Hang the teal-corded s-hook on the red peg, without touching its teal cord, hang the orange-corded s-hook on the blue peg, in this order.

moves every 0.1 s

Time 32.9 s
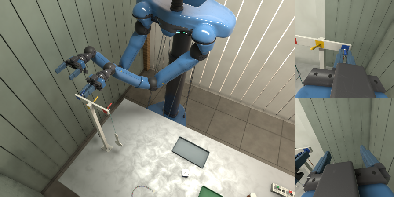C552 R378687437451500413413500549094e446751515 L413690403451499413413500549014e507735466

hold
L501499501
hold
hold
hold
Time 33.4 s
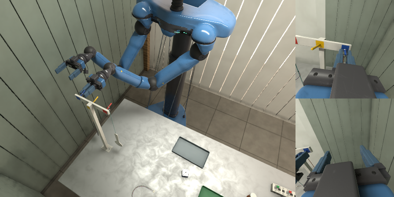C552 R378687437451500413413500549094e446751515 L413689403451499413413500549014e507735466

hold
hold
hold
L500500500500500500524
hold
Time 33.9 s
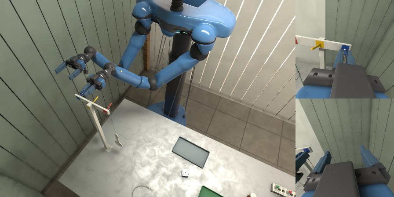C552 R378687437451500413413500549094e446751515 L413690403451499413413500549014e507735466

hold
hold
L500499501500500500518
L503499505
L507498512500500500514
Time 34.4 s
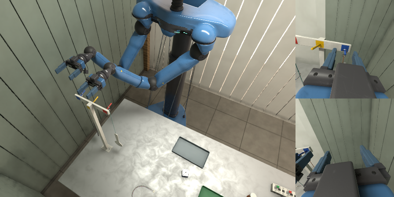C552 R378687437451500413413500549094e446751515 L413689404451499413413500549052e507735466

L511498520
L515497526500499500515
L517496529
L517497529500500500514
L514497525
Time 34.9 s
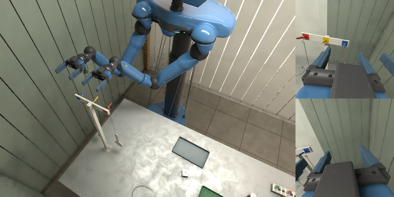C552 R378687438451500413413500549094e446751515 L421688418451499413413500549093e511740474

L510498518
L506499510
L502499504
hold
L500500500
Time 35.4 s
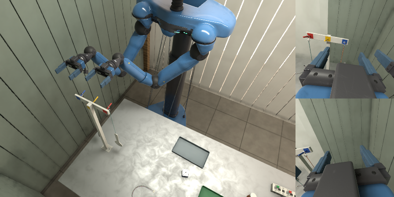C552 R378687437451500413413500549094e446751515 L424687423451499413413500549093e512742476

hold
hold
hold
hold
hold
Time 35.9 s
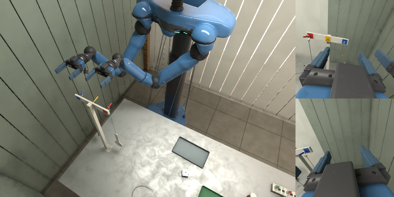C552 R378687437451500413413500549094e446751515 L424687423451499413413500549093e512742476

hold
hold
hold
hold
hold
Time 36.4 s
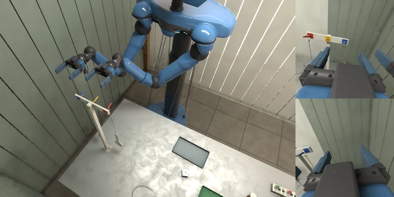C552 R378687437451500413413500549094e446751515 L424687423451499413413500549093e512742476

hold
hold
hold
hold
hold
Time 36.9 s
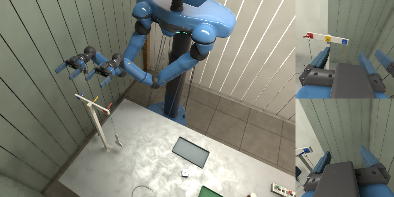C552 R378687437451500413413500549094e446751515 L424687423451499413413500549093e512742476

done
